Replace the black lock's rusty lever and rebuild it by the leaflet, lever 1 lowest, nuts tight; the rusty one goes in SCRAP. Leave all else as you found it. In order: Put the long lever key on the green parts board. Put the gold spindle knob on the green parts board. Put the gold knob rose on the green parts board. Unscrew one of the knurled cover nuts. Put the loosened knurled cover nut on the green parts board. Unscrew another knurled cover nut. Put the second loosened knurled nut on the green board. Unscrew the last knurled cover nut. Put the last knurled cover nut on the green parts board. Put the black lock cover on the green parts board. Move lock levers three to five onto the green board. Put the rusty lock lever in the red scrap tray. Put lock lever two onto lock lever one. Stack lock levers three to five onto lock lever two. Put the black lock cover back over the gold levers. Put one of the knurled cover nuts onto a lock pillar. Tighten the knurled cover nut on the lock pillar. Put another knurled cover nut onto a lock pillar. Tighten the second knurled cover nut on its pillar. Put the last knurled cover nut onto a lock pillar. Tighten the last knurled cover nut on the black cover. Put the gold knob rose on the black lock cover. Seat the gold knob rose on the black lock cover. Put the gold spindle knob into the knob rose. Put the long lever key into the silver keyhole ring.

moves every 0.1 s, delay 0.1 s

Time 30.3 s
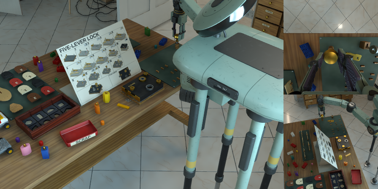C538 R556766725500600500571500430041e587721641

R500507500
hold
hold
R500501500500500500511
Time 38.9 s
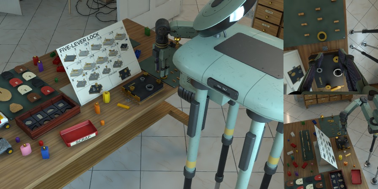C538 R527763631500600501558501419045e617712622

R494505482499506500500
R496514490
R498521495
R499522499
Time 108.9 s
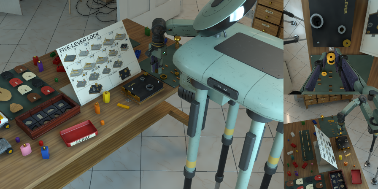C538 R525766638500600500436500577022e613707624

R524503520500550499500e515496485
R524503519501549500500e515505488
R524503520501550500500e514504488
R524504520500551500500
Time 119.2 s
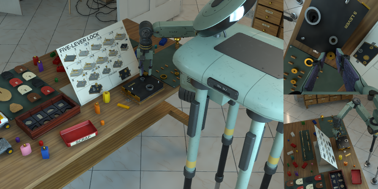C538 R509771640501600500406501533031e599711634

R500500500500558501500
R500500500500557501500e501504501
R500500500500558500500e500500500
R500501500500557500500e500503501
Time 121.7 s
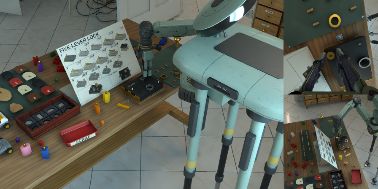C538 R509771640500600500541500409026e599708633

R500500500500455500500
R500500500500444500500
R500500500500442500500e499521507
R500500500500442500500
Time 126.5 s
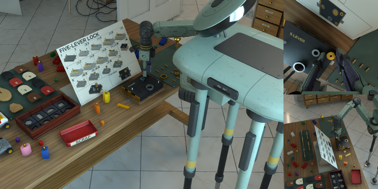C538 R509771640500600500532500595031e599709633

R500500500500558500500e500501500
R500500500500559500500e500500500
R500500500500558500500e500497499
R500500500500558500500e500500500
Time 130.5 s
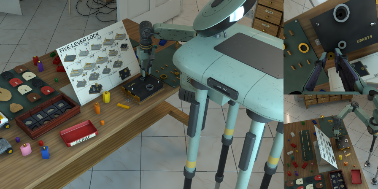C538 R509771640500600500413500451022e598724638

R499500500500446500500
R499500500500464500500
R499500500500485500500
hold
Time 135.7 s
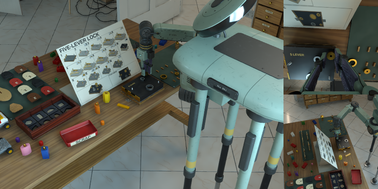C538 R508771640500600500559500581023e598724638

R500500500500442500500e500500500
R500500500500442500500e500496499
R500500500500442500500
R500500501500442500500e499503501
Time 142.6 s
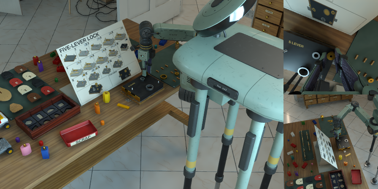C538 R509771640500600500531500595023e598724638

R500498501500442500500
R500498501500442500500e499502501
R500498501500442500500e501495499
R500498501500442500500
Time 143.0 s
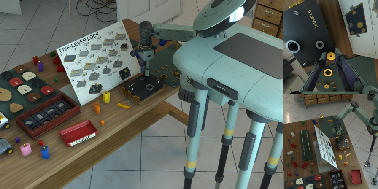C538 R509771640500600500451500587023e598724638

R500498501500441500500e499503501
R499499500500443500500e501495499
R499500500500441500500
R500500500500442500500e500504501
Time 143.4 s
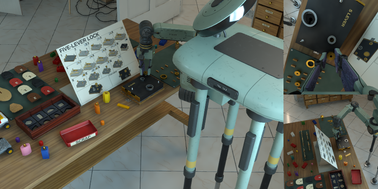C538 R509771640500600500402500522023e598723638

R500500500500442500500e501497499
R500500500500442500500
R500499500500442500500
R499500500500446500500
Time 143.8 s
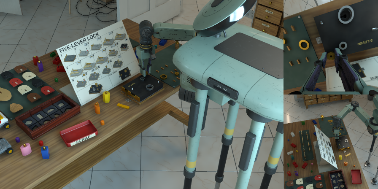C538 R509771640500600500418500442023e598723638

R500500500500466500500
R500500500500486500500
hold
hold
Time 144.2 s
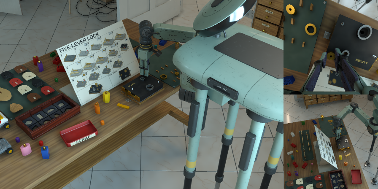C538 R509771640500600500458500409023e597728639

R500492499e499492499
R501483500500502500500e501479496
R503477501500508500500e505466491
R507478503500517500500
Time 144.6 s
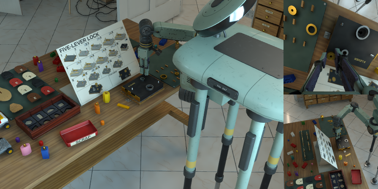C538 R509767640500600500457500410023e597724638

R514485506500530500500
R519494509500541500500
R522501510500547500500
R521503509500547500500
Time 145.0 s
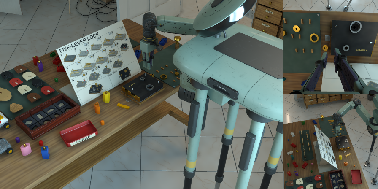C538 R514761643500600500426500433015e602715633

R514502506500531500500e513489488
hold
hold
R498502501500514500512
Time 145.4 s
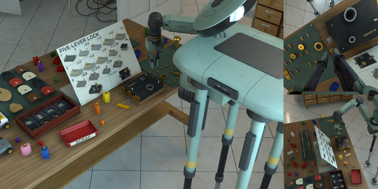C538 R520762645500600500404500472014e608711629

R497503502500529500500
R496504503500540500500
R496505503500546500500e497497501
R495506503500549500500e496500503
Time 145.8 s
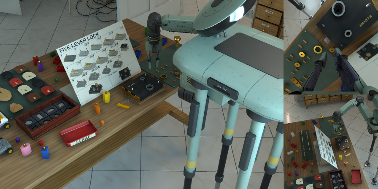C538 R518763646500600500400500506026e607707628

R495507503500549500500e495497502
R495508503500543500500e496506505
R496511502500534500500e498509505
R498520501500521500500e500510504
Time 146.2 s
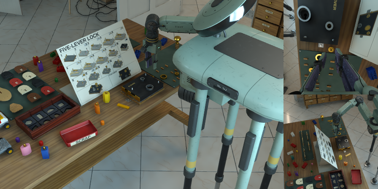C538 R516766647500600500430500571026e605709630

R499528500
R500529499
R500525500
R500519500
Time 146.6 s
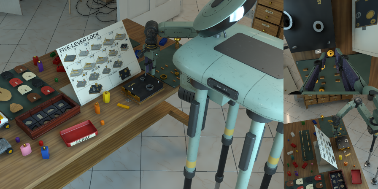C538 R516776647500600500439500580026e604713631

R500513500
hold
R501504500
hold
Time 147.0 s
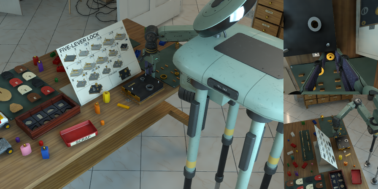C538 R516781647500600500439500579026e605715632

hold
R501501500500503499495
R501500500499507499500
R501499501499514499500
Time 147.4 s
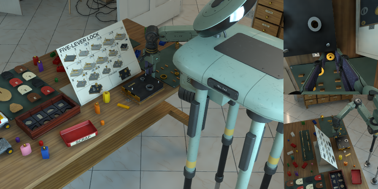C538 R516781647499600500440499580024e605715632

R500499501500519499500
R499500501501516500500
R500501500500509500500
R501503500500504500500
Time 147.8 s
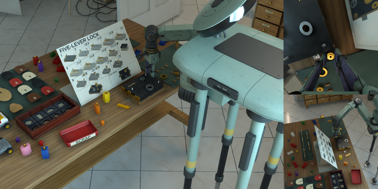C538 R516781648500600500459500591021e604713632

R500503500
hold
R500501500
hold
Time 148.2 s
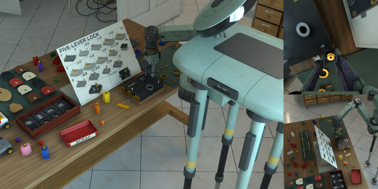C538 R516782648500600500462500593021e604713632

hold
R500501500500500500490
R500501500500500500490
R500501501500500500490
R500501501500500500492
hold
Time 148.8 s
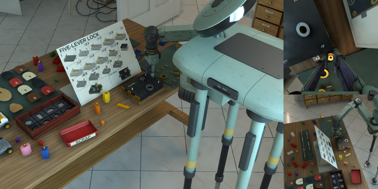C538 R516782648500600500462500593014e604713632

hold
hold
hold
hold
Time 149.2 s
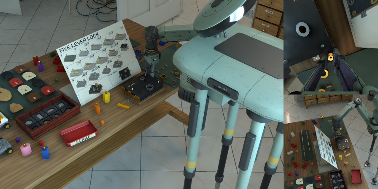C538 R516782648500600500462500593013e604713632

hold
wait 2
R500497500
R500492500
R500482500
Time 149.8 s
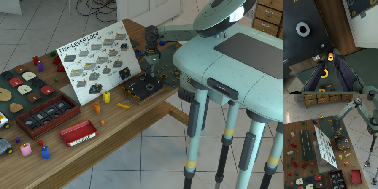C538 R516781648500600500462500593013e605713632

R500472500
R500465500
R500463500
R499467500
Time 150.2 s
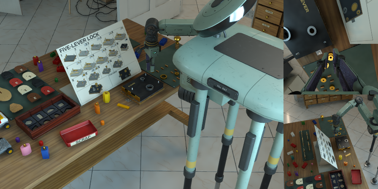C538 R516769648500600500462500593013e605709630

R499475499e497496500
R500487500e498503503
R500495500
hold
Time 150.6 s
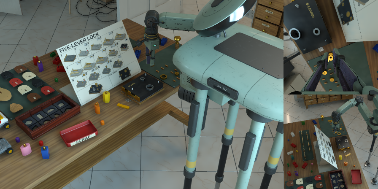C538 R516760648500600500462500593013e604706629

hold
hold
R500501497493497507500
R500501493487495514500
R501501490483494519500
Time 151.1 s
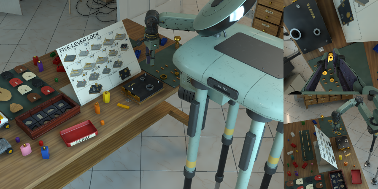C538 R515760647497600497461502592013e605708629

R501501489482493520500
R501501489483493521500
R501501489483493522500
R501501489483493523500
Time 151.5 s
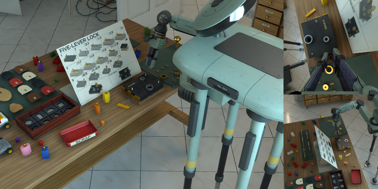C538 R516761643471591471450512586013e615727628

R501501488483494524500
R501501489484495523500
R501500489485495523500
R501500489486495523500
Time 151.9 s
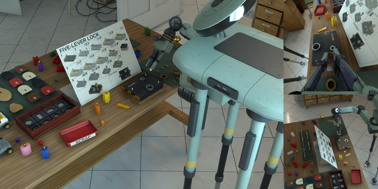C538 R517761638448568448439513578013e620750624

R502500489485496524500
R502501490485497525500e496553479
R502503490486497524500
R501511492489498520500
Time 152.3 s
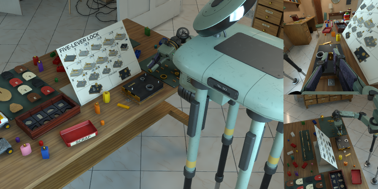C538 R517761634434534434431507572013e620772617

R501518494492499514500
R501522497496499508500
R500520498
R500515500500500500500
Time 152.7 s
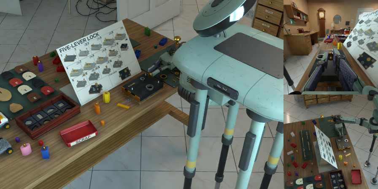C538 R518767631430510429429500570013e616788608

R500510500
R500505500
hold
hold
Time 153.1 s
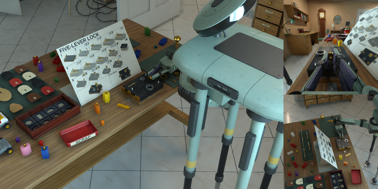C538 R518772631430510429429500570013e615791607

hold
R500500500500500500512
hold
hold
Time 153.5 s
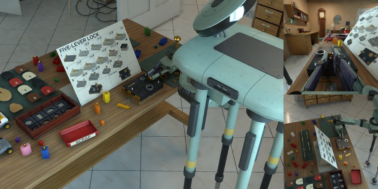C538 R518772631430510429429500570016e616791607

hold
hold
hold
R502499502
R505498505
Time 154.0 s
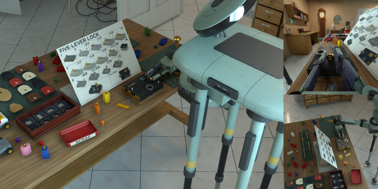C538 R518772631430510429429500570025e615791607

R508496508501500499500
R509493509503500497500
R508487507507500492500
R505480504514500486500
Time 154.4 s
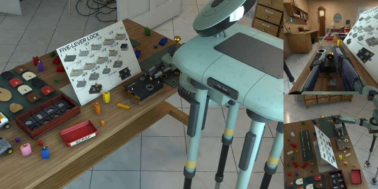C538 R521769635431517430429501570025e617785610

R501477501520500479500e517441524
R498479499523500476500e514432525
R497484497525500475500
R495490495525500474500
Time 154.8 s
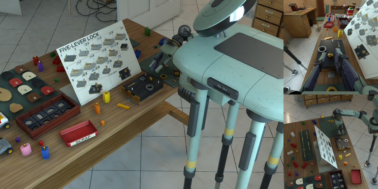C538 R521761635440553440429501570025e622766617

R494494494526500473500
R494498494525500474500
R494499494525500474500
R494499494525500474500
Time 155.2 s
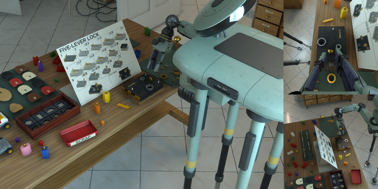C538 R519759632468589467429501570025e620738625

R494499494524500476500
R495499495519500481500
R497499497512500488500
hold
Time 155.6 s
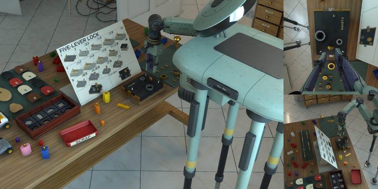C538 R517758630499600499429500571025e606710630

R500500500501500499500
hold
hold
R500502500500512500524e502492496
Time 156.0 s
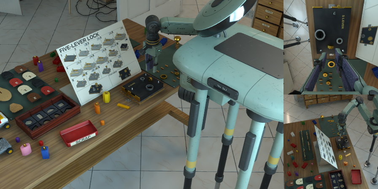C538 R517758630500600500429500571025e606710630

R500504501500526500500
R501505500500538500500e503489493
R501506500500544500500e502497497
R501506500500546500500e502497497
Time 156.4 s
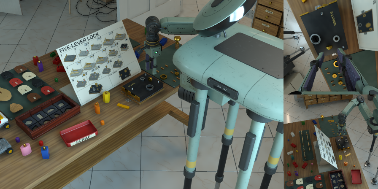C538 R517760630500600500462500593043e607706628

R501506500500548500500e502502500
R501507500500549500500e503500499
R501507501500547500500e502506502
R501506501500545500500e502502500
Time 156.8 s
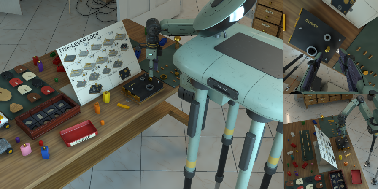C538 R517763630501600500529500596049e607706627

R501506500500542500500e502503500
R501507500500531500500e501508503
R500509500500518500500e501511504
R500510500e500508503
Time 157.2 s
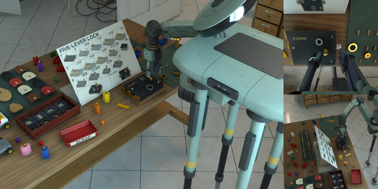C538 R518766630500600499573500569049e608708628

R500510500500502500500
R502506502
R505503504
R506500505
